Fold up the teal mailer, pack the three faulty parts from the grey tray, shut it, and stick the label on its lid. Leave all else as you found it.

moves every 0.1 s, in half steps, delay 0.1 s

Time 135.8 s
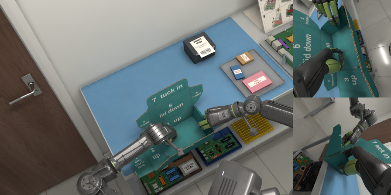C556 R523831433456584531414470459012t516539624i524566625m507567625r490543556l478542551e630796395 L478833414466594495440474424000t533422595i529389621m506460564r490463559l478463555e417785355

R499504496509502482500t500506498m499494498 Li502503501
R499508497509502482500i500501500m499495498
R499510497508500484500m500496499 Li502504502
R499512497508500484500t500505498
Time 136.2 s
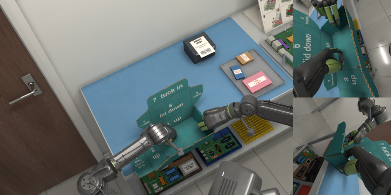C556 R523831433466587537411483458013t515539624i523567625m506566624r490543556l478542551e628791397 L478833414465594495440474424000t533422595i529389621m506460564r490463559l478463555e417785356

R499512497504500489500m500497499
Li502505502
Rt502504499
Rr500500501l501500501
Rt502508497i500498499m500496499r500499501 Li503504501
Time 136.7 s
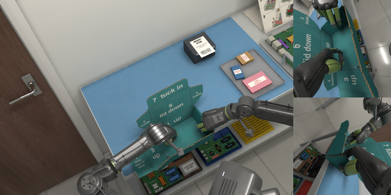C556 R523832433472587540410491458013t514538624i524568625m506566624r490543556l478542551e627789398 L478833414465594495440474424000t533422595i529389621m506460564r490463559l478463555e417785356

Rt504520492i499492498m500491497r500499502l501499502
Rt505532484i498486496m500485494
Rt506533482i498485495m500484493r500501500l501500500 Li503505502
Rt506531483m500484493r500501499l500501499
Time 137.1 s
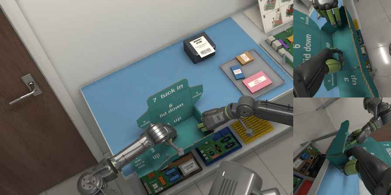C556 R524832433472587540410491458006t514542622i523563624m506564623r490542558l478541552e627789398 L478833414465594495440474424000t533422595i529390621m506460564r490463559l478463555e417785356

R497504497i499488496r500501498
Li503504501
R499504496497500503500
R499504496495500507500
R499504497495498509500
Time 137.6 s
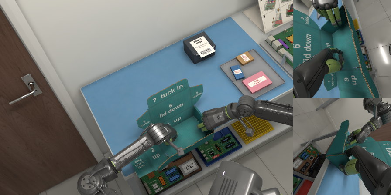C556 R524832433472587540410490458005t514543622i524563624m507564623r490543556l478542551e627789398 L478833414465594495440474424000t533422595i529390621m506460564r490463559l478463555e417785356

R499502497493498508500
R499502496493500508500
R499502496495500509500
R499502496495500509500
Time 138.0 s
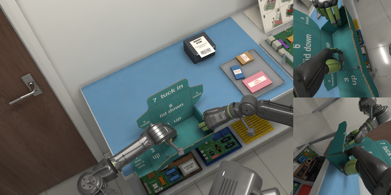C556 R524832433466587536411483458005t514543622i524563624m507564623r490543556l478542551e628792397 L478833415465594495440474424000t533422595i529390621m506460564r490463559l478463555e417785356

R499500497494500511500
R499500497494498511500
R499500496495498509500e504508495
R499500496496500505500t507528484m498482492
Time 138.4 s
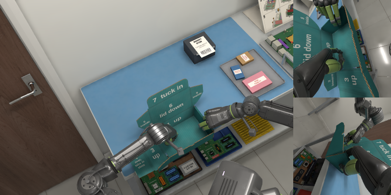C556 R524832433461585534412476459005t514544622i524563624m507565624r490543556l478542551e630795396 L478833415465594495440474424000t533422595i529390621m506460564r490463559l478463555e417785356

Li502505501
hold
hold
R497500497t507525487i498490496m498484492 Li502506502
R493510495501500496500t506518492i499493498m498487495l500500499 Li502505502
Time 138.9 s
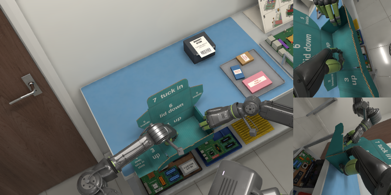C556 R524832433458585533413473459005t514544622i524563624m507565624r490543556l478542551e630795395 L478833415465594495440474424000t533422595i529390621m506460564r490463559l478463555e417784356

R491520495503498491500t506514494i499496498m498490495
R489528496505498487500t506511496i500498499m499491497 Li502506503
R488538498505498487500t506509497i500499500m500493498
R491540497t503510497i499498500m500495500
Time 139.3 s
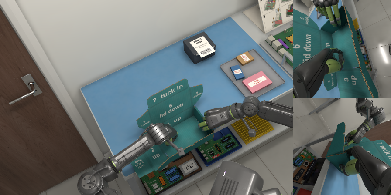C556 R524833433462585536412479458006t514543622i523563624m505565623r490543556l478542550e629793396 L478833414465593495441473424000t533422595i528390621m506460564r490463559l478463555e417784356

R492542497496500492500t502509497i499498500m500496499
R492544497497500490500t502509497i499499500 Li504505501
R494544498498498489500t502508497m500497499 Li505505501
R494546498496498488500
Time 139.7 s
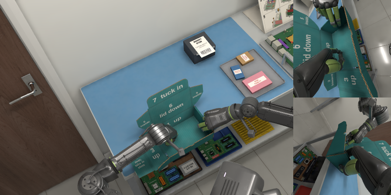C556 R523833433464585538411481458007t514542623i523564624m506565624r490543555l478542550e628793397 L479833414465593495441473424000t533422595i527390622m506460564r490463559l478463555e417784356

R494546498496498486500 Li505507502
R494548498496498486500t502507498
R494548498496500486500
R494548498496500486500
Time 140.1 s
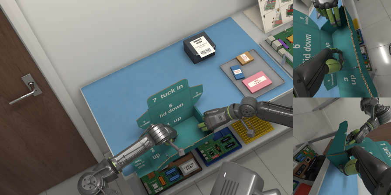C556 R523833434466585540411485457008t515542623i523564625m506565624r490543554l478542550e628792397 L478833414464593495441473424000t533422595i528389621m506460564r490463559l478463555e417784356

R494548498496498486500l501500501 Li505508503
R496548499497498484500i500499500
Li505509503
R496550499496500488500
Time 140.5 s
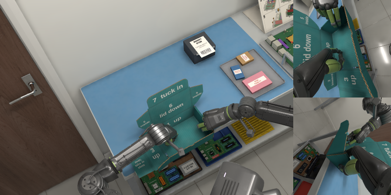C556 R524833434469586541410489457008t515542623i523564625m506565624r490543553l478542551e627790398 L478833414464593495441473424000t533422595i528389621m506460564r490463559l478463555e417784356

Li505508502
hold
Li505509502
R497548497496498488500t501510497i500497499m500495499
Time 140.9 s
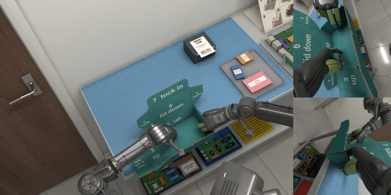C556 R524833434470586542410489458008t515542623i523565625m506565624r490543553l478542551e627790398 L478833414464593495441473424000t533422595i528389621m506460564r490463559l478463555e417784356

R497540497t503522490i499490497m500489496r499500504l500499501
R497532497495496490500t505532481i498484494m499483493 Li505510503
R499524497t505532480m499483492r499500503
R498514499496496492500t506534480i498484494m499483492l501501500
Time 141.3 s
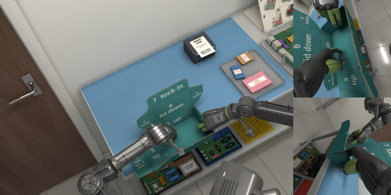C556 R524833434471586541411491456005t515543622i523563624m506564624r490542555l478541552e626789398 L478833414465593495441474424000t533422595i529390621m506460564r490463559l478463555e417784356

R498506499498496493500r500501501
R501500498498496495500
R501498498495498502500l500500499
R501498498495500509500
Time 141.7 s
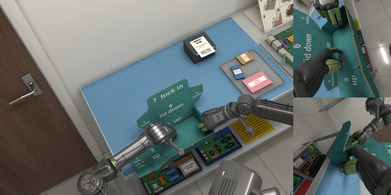C556 R524833434472588539412493454004t515544622i523563624m506564624r490543556l478542552e626789399 L478833415465594495441474424000t533422595i530391621m506460564r490463559l478463555e417784356

R503496499494500511500 Li502508503
R503496499492500512500
R502496501493500513500
R502494501493500513500 Li501508503
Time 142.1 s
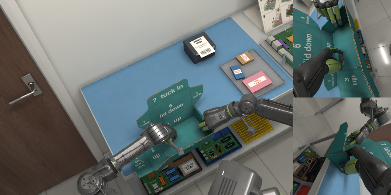C556 R524833434466587536412484454004t515544622i523563625m506564624r490543556l478542551e627792397 L478833415465594495441474424000t533422595i530391622m506460564r490463559l478463555e417784356

R502494501493500513500
R502494501493500514500
R503492499493500514500 Li502507502
R503492499493500513500t505531481i498483493m499480491 Li502506502
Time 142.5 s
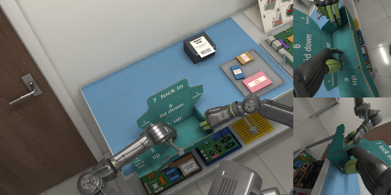C556 R524833434458585531415474455004t515545622i523564625m506565625r490543556l478542551e629796396 L478833415465594495440474424000t533422595i529391622m506460564r490463559l478463555e417784356

R502492501493500513500
R502492501493502513500 Li501506501
Li501507502
R500494500497500503500t507530482m499479489 Li502506501
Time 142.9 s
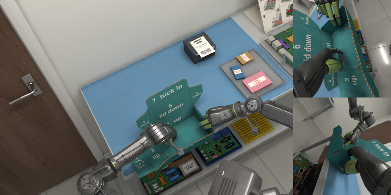C556 R524832434451582527417465457004t514546622i523564625m506566626r490543556l478542551e630800394 L478832415466594495440474424000t533422595i529391622m506460564r490463559l478463555e417784355

Li502506502
R501492498
hold
hold
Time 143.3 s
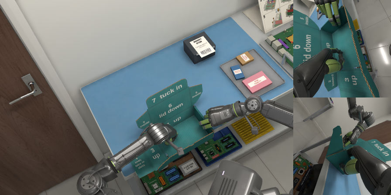C556 R524832434450582526417464457004t513546622i523563625m504566626r490543556l478542551e630801394 L478833415466594495440474424000t533422595i529391622m506460564r490463559l478463555e417784355

R499496497504500495500
R499498497508500488500t507528484i499484494m501479489e499476508
R497498497509500486500
R497500497510502484500t507527485i498485494m501480490 Li502506501
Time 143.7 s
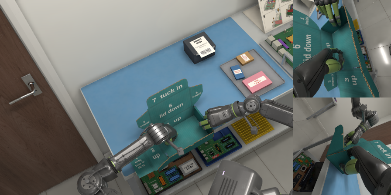C556 R524833434454584529416469456004t514545622i523563625m504566625r490543556l478542551e629798395 L478833415466594495440474424000t533422595i529390622m506460564r490463559l478463555e417784355

R498502495510502484500
R498504495508500484500
R497508497509500482500t505524487i499487495m500483492 Li501507502
R497510497508500484500t504519491i499490497m500486494 Li501508503
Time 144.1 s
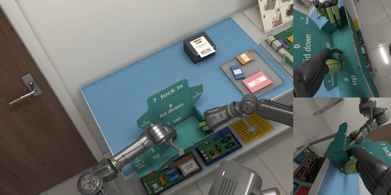C556 R524833434465586536412484454004t515545622i523564624m505565625r490543555l478542551e628793397 L478833415465594495440474424000t533422595i529390621m506460564r490463559l478463555e417784356

R497512497504500489500t504522489i499488496m500485493
Rt504526486i498486495m500484492 Li502508503
Rt505528484
hold
